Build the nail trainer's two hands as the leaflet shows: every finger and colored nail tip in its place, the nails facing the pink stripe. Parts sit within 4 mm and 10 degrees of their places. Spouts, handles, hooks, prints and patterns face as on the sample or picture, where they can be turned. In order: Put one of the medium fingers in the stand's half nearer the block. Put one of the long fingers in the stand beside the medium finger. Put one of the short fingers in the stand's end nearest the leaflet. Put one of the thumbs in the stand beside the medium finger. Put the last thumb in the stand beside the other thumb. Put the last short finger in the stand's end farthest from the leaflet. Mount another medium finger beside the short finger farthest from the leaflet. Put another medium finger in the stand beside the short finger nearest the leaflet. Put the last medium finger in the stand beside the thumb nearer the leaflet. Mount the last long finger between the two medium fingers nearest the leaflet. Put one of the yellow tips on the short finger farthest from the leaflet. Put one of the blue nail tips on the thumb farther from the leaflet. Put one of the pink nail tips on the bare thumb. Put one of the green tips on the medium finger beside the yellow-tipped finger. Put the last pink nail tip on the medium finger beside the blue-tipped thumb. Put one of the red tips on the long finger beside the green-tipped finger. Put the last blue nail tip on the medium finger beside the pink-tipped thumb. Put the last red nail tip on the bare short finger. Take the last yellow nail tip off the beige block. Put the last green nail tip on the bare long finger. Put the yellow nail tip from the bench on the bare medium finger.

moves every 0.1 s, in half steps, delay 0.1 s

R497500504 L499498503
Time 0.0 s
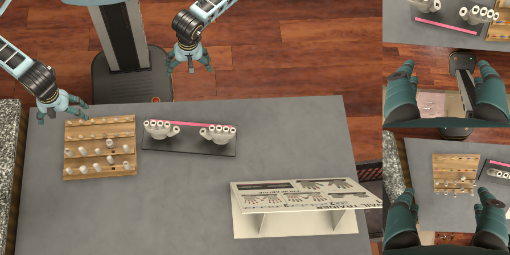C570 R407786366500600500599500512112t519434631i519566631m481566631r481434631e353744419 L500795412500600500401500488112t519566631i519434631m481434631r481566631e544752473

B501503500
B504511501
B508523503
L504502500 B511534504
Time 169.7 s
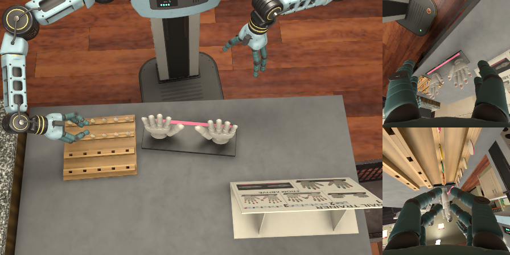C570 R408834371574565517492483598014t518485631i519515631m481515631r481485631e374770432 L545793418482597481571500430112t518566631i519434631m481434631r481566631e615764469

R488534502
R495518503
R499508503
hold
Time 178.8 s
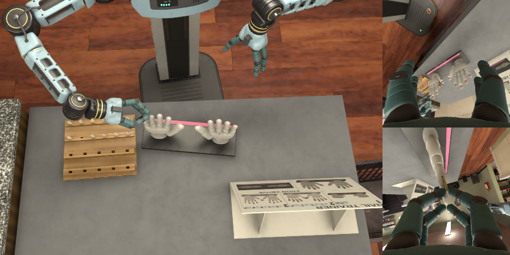C570 R463813377586550508505476597005t518491630i519512631m481509630r481491630e373769434 L545793418482597482571500430112t518566631i519434631m481434631r481566631e615764469

R472474499497496506500t501498500m500502500r500497500
R460510497495492512500t501498501m500502501r500497501
R451548493493488517500t501496501i500502501m500505501r500495501
R446588493492482523500
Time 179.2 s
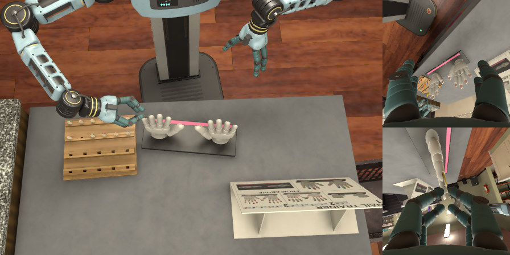C570 R457812376583555510503478597009t518488631i519513631m481512631r481488631e372768435 L545793418482597481571500430112t518566631i519434631m481434631r481566631e615764469

R448614492491478525500t500497500i500502500
R455618493491478525500
R466608496494482522500
R477584499495486516500
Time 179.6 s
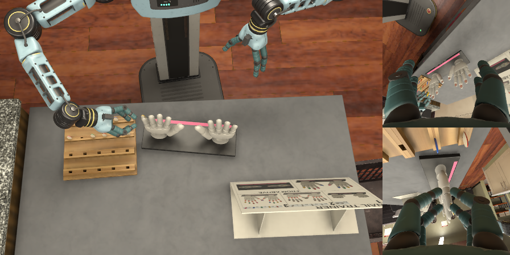C570 R449831375574566517494482598013t518485631i519515631m481515631r481485631e375771431 L545793418482597481571500430112t518566631i519434631m481434631r481566631e615764469

R487562501497492511500
R492540502
R496524502
R498512501499500503500e505496493
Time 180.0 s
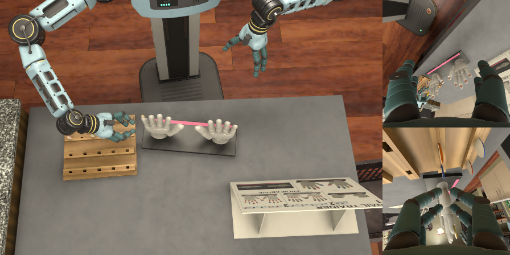C570 R448839375570569519491482598014t518485631i519515631m481515631r481485631e377773429 L545793418482597481571500430112t518566631i519434631m481434631r481566631e615764469

hold
R501500502
hold
hold
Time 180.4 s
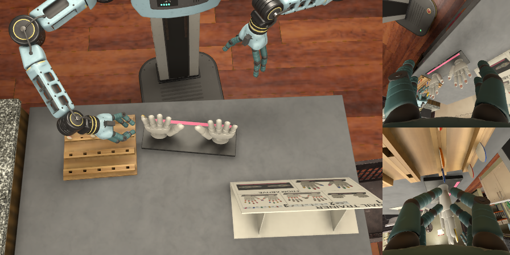C570 R447840375569570519491482598014t518485631i519515631m481515631r481485631e377772428 L545793418482597481571500430112t518566631i519434631m481434631r481566631e615764469

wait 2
R499510503500502500500
R498522501
R498530501
R499528503
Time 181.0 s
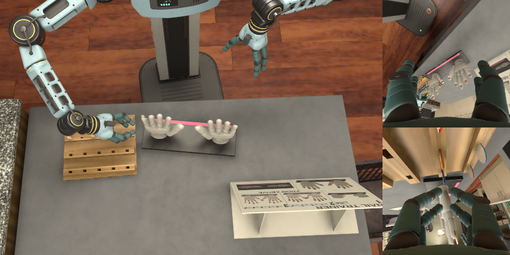C570 R447842375570570518492482598014t518485631i519515631m481515631r481485631e377773428 L545793418482597481571500430112t518566631i519434631m481434631r481566631e615764469

R501518502
hold
hold
Rt500505500i500496500m500494500r500505500
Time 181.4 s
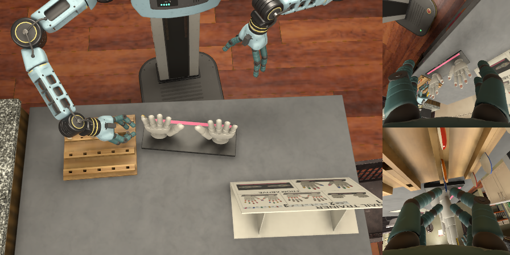C570 R447845375570570518492482598014t518485631i519515631m481515631r481485631e378774427 L545793418482597481571500430112t518566631i519434631m481434631r481566631e615764469

hold
Rt500505500i500496500m500494500r500505500
Rt500505500i500495500m500494500r500505500
Rt500505500m500494500r500505500
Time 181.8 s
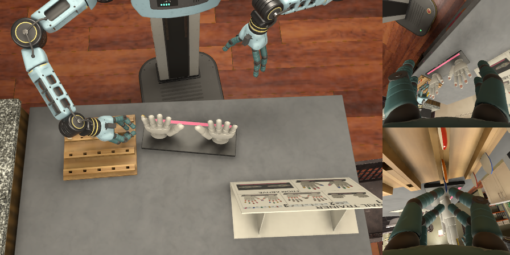C570 R447845375570570518492482598005t518490631i519511631m481510631r481490631e378774427 L545793418482597481571500430112t518566631i519434631m481434631r481566631e615764469

Rt500505500i500495500r500505500
R499498503t500501500i500499500m500498499r500501500
R499494503t500510494i500483491m500483490r500516491
R499488503t500520487i500469479m500469478r500531479
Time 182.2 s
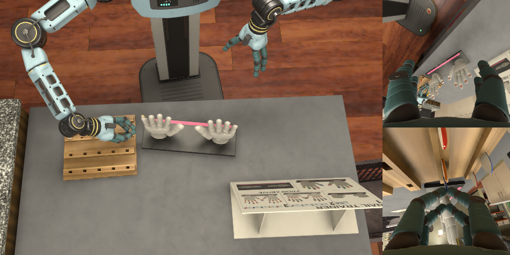C570 R447845375570570518492482598000t518493631i519509632m481506632r481493632e378774427 L545793418482597481571500430112t518566631i519434631m481434631r481566631e615764469

R501478502t500526481i500461468m500461467r500539467
R501468502t500525483r500537469
R501464502r500537469
R499466503
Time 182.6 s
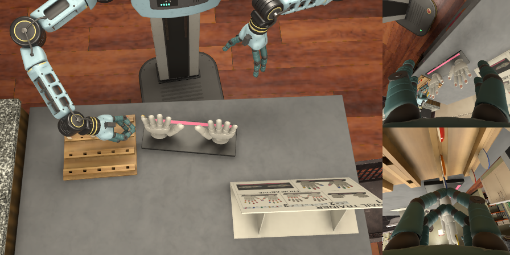C570 R447842375570570518492482598000t518496629i519507630m481504630r481495630e377773428 L545793418482597481571500430112t518566631i519434631m481434631r481566631e615764469

hold
R499488503
hold
hold
